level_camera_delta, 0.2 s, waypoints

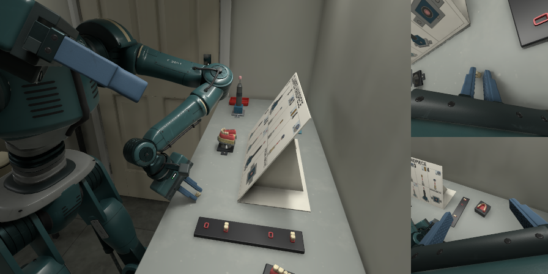R -85 84 296, 82 56 13, 29 -21 -93, 110. L -33 479 606, 59 77 26, -53 60 -60, 15. Base. Camera 504, 0 45 89, 100 1 0

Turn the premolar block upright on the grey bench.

R500500500 L499489498498507508500 B500500500
